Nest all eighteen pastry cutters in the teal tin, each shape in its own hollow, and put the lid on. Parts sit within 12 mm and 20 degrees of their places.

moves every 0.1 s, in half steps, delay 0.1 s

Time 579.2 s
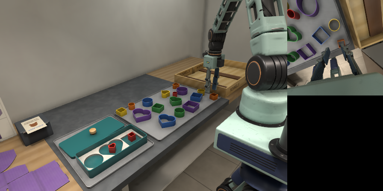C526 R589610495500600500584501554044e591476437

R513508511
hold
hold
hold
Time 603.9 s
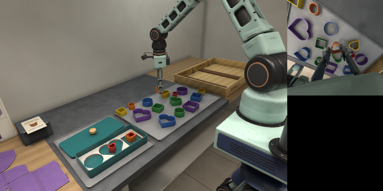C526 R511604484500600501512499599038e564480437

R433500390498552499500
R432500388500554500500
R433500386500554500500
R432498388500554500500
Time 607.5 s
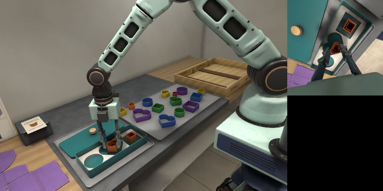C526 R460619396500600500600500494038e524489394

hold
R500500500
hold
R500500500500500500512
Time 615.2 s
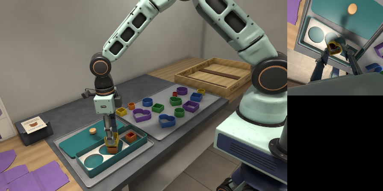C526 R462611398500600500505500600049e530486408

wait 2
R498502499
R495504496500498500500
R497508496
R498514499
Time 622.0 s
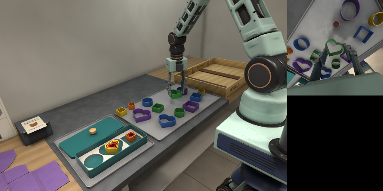C526 R535608487500600501597500525061e568477434

R422480409498466499500
R419492406498464499500
R419498406500462500500e480492473
R419500406500462500500
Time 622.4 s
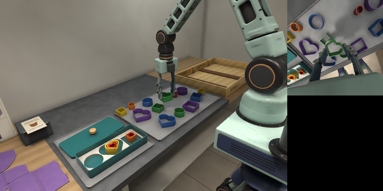C526 R517604464500600501586499552061e563472423

R419500406499462502500
R417500405497462501500
R421500406498462499500
R419500406499462502500
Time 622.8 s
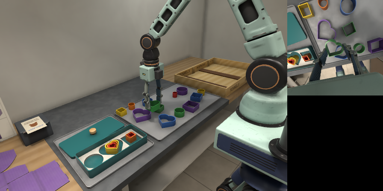C526 R499604444501600500567499574061e556473417

R419502406499462502500
R419500406499464502500
R419500406500462500500
R419502406500462500500
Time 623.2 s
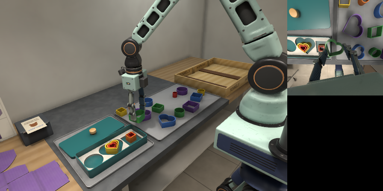C526 R484604425500600500547500588061e549475414

R419506406499462502500
R424510413497464501500
R436516425499466502500
R450524443499468502500
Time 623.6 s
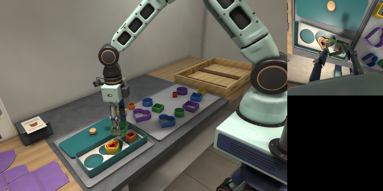C526 R467606405501600500521500598061e537481410

R469526463499478502500
R485522484499486502500
R497512496
R500504500
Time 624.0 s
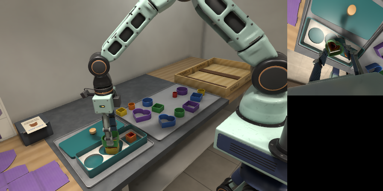C526 R461611398500600500505500600061e530487408

hold
hold
R500504500500498500500
R500510500
R499518502
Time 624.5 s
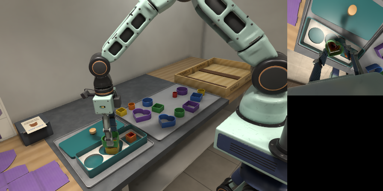C526 R461612398500600500505500600061e529487408

R499524502
R500528500
R500530500
R500526500
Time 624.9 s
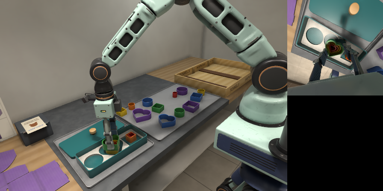C526 R461616399500600500505500600061e527489409

R500518500500502500500
R502510501
hold
hold
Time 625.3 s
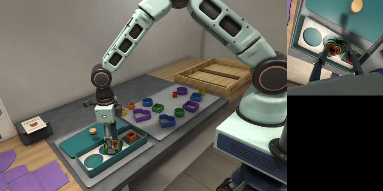C526 R461620398500600500505500600061e526491409

R500502500500500500512
hold
hold
hold
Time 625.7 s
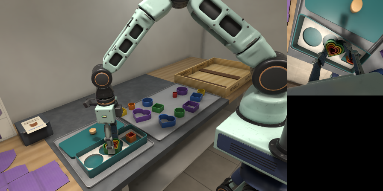C526 R461621399500600500505500600071e526491409

R500490500
R500474500
R506454505500502500500
R516438512500508500500
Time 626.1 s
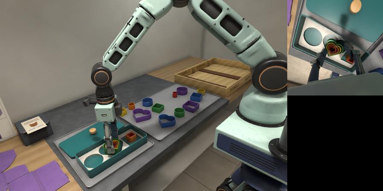C526 R461618399500600500505500600073e527490409

R542444529500522500513e551456509
R577470552500540500500
R601492571498554499500
R609500574499562497500
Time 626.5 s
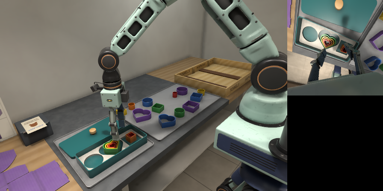C526 R473608407499600500527500596073e542478410

R609502574501564498500
R609502574501566498500
R607502573501568498500
R603504572501566498500
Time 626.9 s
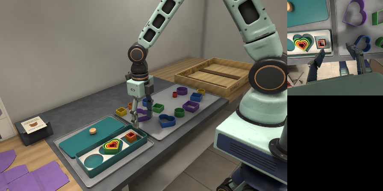C526 R497608424499600500570500572086e555471410

R595508566501562498500
R581514557501558498500
R556518540501546498500
R533522523501532498500
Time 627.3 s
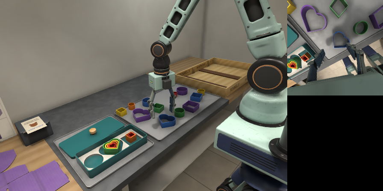C526 R516610438499600500594500533086e561469412

R515518510501518498500
hold
hold
R500500500
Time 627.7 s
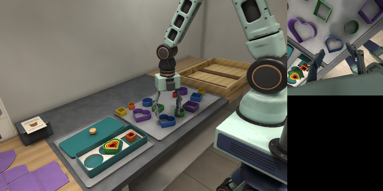C526 R519613440500600500598500522086e559470413

hold
R499506502
R501514503
R501520503
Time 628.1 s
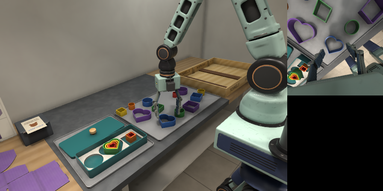C526 R519614440500600500597500522086e559470413

R502522501
R500522500
R500522500
R500518500
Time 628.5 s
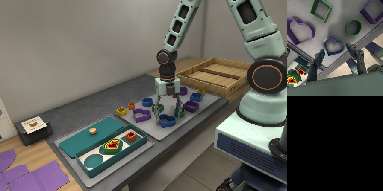C526 R519619440500600500597500522086e556472416

R500514500
R500510500500500500481
R500506500
hold
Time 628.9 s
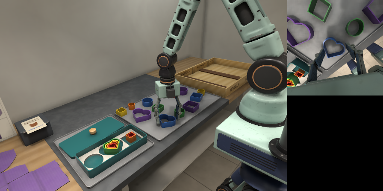C526 R519622440500600500597500523080e554474418

hold
hold
hold
R500482500500500500490
R498462499
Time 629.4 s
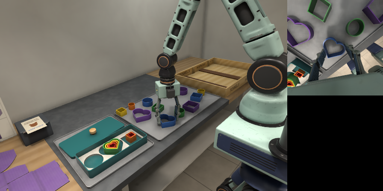C526 R519622440500600500597500522073e554474418

R495436496500494500500
R483422490500486500500
R448438464498470499500
R410468439498454499500
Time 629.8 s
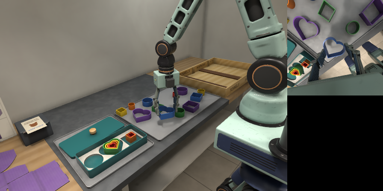C526 R514606436500600500594500534073e562468409

R389490427500442500500
R388498424500436500500
R391500423499434502500
R389502422497434501500e442534510
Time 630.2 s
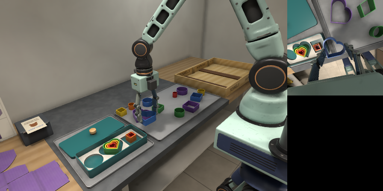C526 R490605420501600501569499573073e550472408

R389504422497434501500
R393508427499434502500
R409516436499440502500
R427524449499446502500
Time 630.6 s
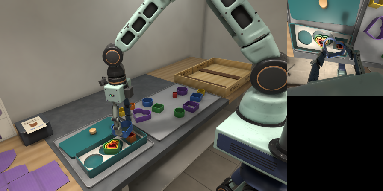C526 R470606405501600500531500595073e539479409

R455528469498460504500
R478524485498476504500
R494514495499490502500
R498506499
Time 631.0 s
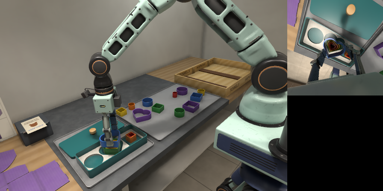C526 R461611399500600500506500600073e530487409

hold
hold
R500504500
R500510500500498500500
R500518500
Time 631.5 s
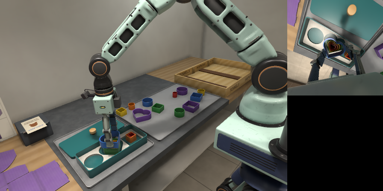C526 R461612399500600500506500600073e529488409

R502524501
R502528501
R500530500
R500524500
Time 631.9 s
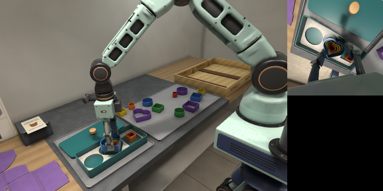C526 R461617399500600500505500600073e527490410

R500518500
R500508500
hold
R500502500500500500500
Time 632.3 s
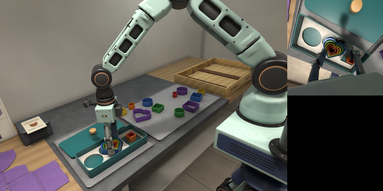C526 R461621399500600500505500600073e526492410

hold
R500502500500500500510
R500502500500500500508
hold
hold
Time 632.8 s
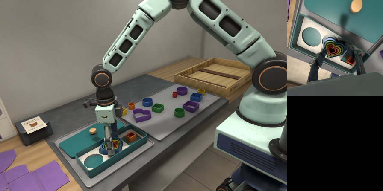C526 R461621399500600500505500600081e525492409

R500498500
R500490500
R500478500
R501462503500506500500
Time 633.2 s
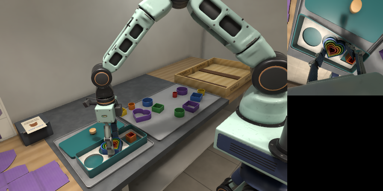C526 R461619399500600500505500600081e526491409

R504456511500514500529
R516462536500532500500
R528474562500552500500
R535484579500564500500
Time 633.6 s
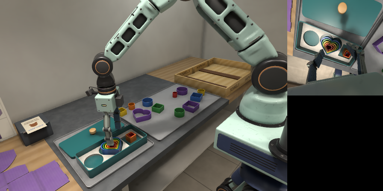C526 R463611404500600500523500597095e531486409

R539492585500570500500
R541496586500572500500
R542498589500572500500
R540498588500572500500
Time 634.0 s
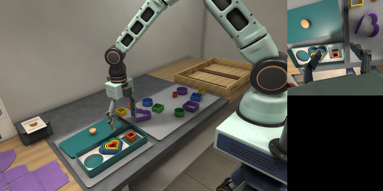C526 R473609426499600500574501568110e538481413

R540500588501572498500
R541502586501572498500e513500524
R539504585501572498500
R535508579500570500500
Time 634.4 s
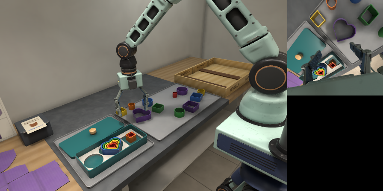C526 R482610445500600500598500518110e541481418

R532510568500570500500
R524514556503566499500
R519516543503558499500
R510516525502540501500
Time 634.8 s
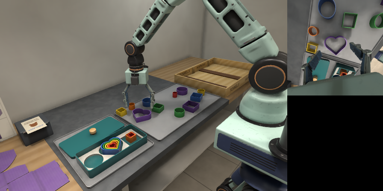C526 R487613458500600500595500469110e540483421

R506514512500526500500
R503508504
hold
R500500500502500501500
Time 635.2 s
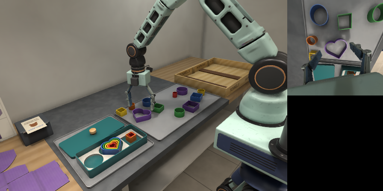C526 R488614459500600499591500458110e539484421

hold
hold
R503508499
R505518498
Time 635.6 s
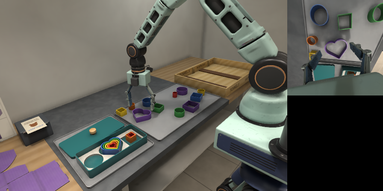C526 R488615459500600500591500458110e539484421

R505526498500502500500
R502530501
R500528500
R497522501500500500481
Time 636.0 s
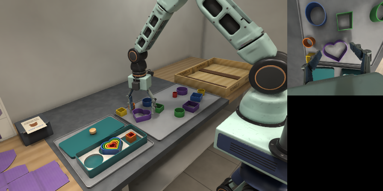C526 R489621459500600500590500457110e537487423

R500514500
hold
hold
hold
